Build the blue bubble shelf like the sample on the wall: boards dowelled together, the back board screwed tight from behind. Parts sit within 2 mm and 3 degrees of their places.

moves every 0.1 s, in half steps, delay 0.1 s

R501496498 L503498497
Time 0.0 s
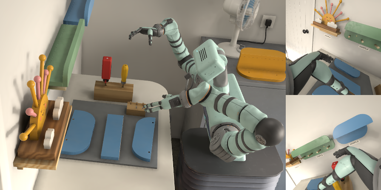C535 R516715673471526408405486526081t513490603i518589604m503590605e586770729 L532724563448553567573487568081t513510603i518411604m503411605e618693492

R504492498 L504492498e505492507
R507480498e515478504 L506480499e521474519
R508466499500500503500e525458504 L508466499500500503500e528454525
R510454500e525446504 L510456498e521442519
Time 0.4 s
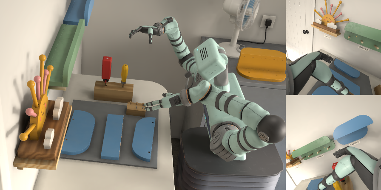C535 R517711673471526408405485526081t513490603i518589604m503590605e589765729 L532720563447552567573487567081t513510603i518411604m503411605e623688495

R508448499e523436503 L507448498e510438510
R503446497e520432503 L504446498e502442507
R500452497e516440503 L501454496e501446506
R500458497e516448503 L500458497e501446506
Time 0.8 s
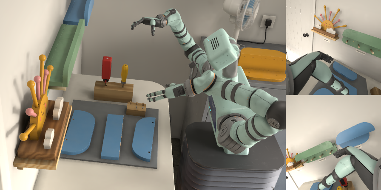C535 R518700673471526408405485526081t513490603i518589604m503590605e593751730 L533709563447552567573487567081t513510603i518411604m503411605e624675496

R501460498e517450501 L501458498e501446506
R503458500e514448501 L501458498e501446506
R501458498e514448501 L503458497e501448506
R501458498e514448501 L503460497e499450504
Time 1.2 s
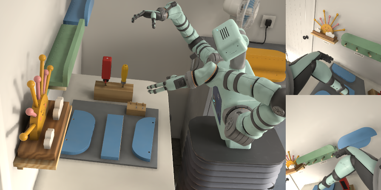C535 R518691673471525408405485526081t513490603i518589604m503590605e597739730 L533700563447552567573487567081t513510603i518411604m503411605e625664497

R501460498e514450501 L501462498e498450506
R500460497e512448502 L500460497e499452504
R500460497e512448502 L500458497e497454503
R500460497e512448502 L500460497e497454503
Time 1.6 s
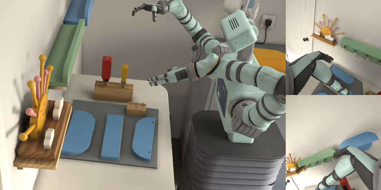C535 R517683673471525408405485526081t513490603i518589604m503590605e600728731 L533691563447552567573487567081t513510603i518411604m503411605e625653498

R500460497e512448502 L501462498e497454503
R500466500e512452502 L501466498e495454503
R500476500501500498500e513460500 L500476497501500498500e493456505
R500490497e509476502 L500490497e495476503
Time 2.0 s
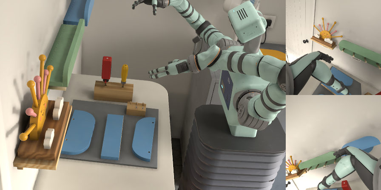C535 R517676673471526408405486526081t513490603i518589604m503590605e602718731 L532685563447552567573487567081t513510603i518411604m503411605e624643499

R500498497e504492501 L500498497e496496502
Le498504499
hold
hold
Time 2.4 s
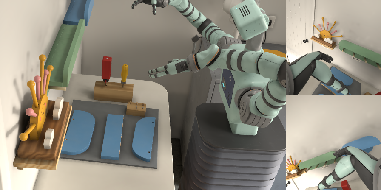C535 R516677673471526408404486526081t513490603i518589604m503590605e603717731 L532685563448553567573486567081t513510603i518411604m503411605e623642499

hold
R505494497497500500500
R503490493491498498500
R504484485482496493500e497496500
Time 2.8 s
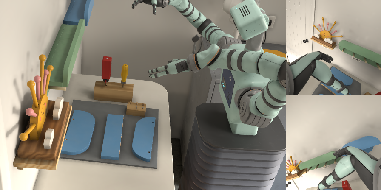C535 R517676673472524407404487526081t513490603i518589604m503590605e602717731 L532685563448552567573486567081t513510603i518411604m503411605e623642499

R506478479473494489500e497494500
R510472475463490486500e497498500
R513466472453486482500e496498499
R512460469443484475500e491498498
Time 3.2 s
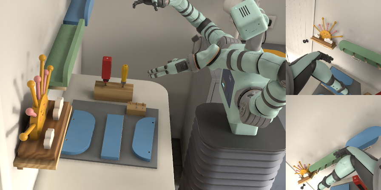C535 R518670668480499402402505520081t513490603i518589604m503590605e602716731 L532685563448552567573486567081t513510603i518411604m503411605e623642499

R512454469434482467500e487498497
R511452473426478461500e487498497
R508450478421472455500e483500496
R504450483414468447500e481498495
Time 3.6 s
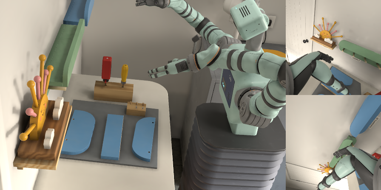C535 R520659662488451413408538491081t513490603i518589604m503590605e599715730 L532685563448553567573486567081t513510603i518411604m503411605e623643499

R499452489408466439500e487494497
R494458495404462431500e487492497
R484466500399456424500e481496495
R476478504397452420500e481496495
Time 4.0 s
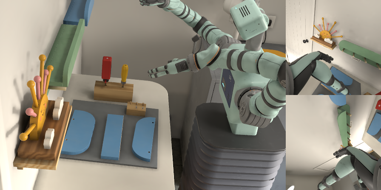C535 R517649663470413461445550433081t513490603i518589604m503590605e595714729 L532685563448552567573487567081t513510603i518411604m503411605e623643499

R468492505394450415500
R463506504392450411500
R462520500392450411500
R461534494389450411500e484490495
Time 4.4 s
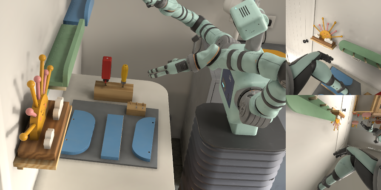C535 R507651665421439506497494400081t513490603i518589604m503590605e591712728 L532685563448552567573487567081t513510603i518411604m503411605e624643499

R462544490389454411500e485486496
R467552487389458411500e485488496
R471562482392466414500e487488497
R477564481394474418500e488484496
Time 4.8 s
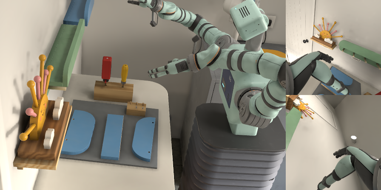C535 R498666663400508500494421439081t513490603i518589604m503590605e588710727 L532685563448552567573486567081t513510603i518411604m503411605e624643499

R483566479397480420500e490488497
R492568478403488422500e490488497
R496568479408496426500e488486496
R502564481416504432500e488484493
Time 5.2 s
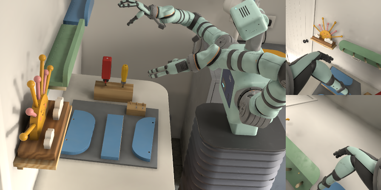C535 R495683657421551467445416502081t513490603i518589604m503590605e585707726 L532685563448552567573487567081t513510603i518411604m503411605e624643499

R505560484426510438500e489486494
R510556488435514443500e491486495
R513552490443516449500e493490497
R513544493453518457500e491494495
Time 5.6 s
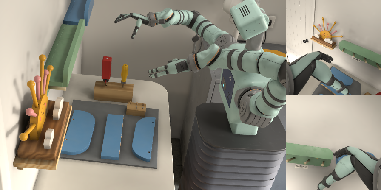C535 R498697654441559445419459543081t513490603i518589604m503590605e583705725 L532685563448553567573486567081t513510603i518411604m503411605e624642499

R512538494462518462500e493490497
R514532496469516468500
R512524497476514476500
R511516499484510482500
